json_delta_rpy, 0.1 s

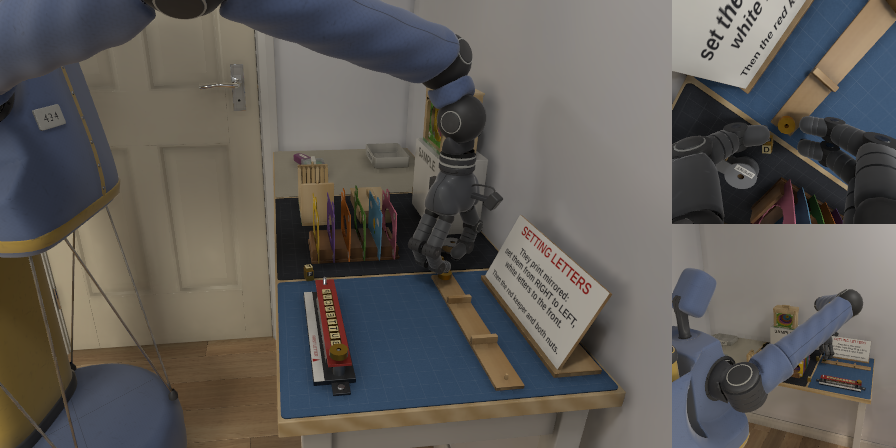R 939 -188 38, 0 0 -100, -70 -72 -1, 34, tips 0 -29 159, 15 27 160, -15 28 160. Base. Camera 793 -1012 481, -6 91 -41, 100 7 0

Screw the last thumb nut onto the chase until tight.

{"arm": {"position": {"x": -0.2, "y": 0.0, "z": -0.7}}}
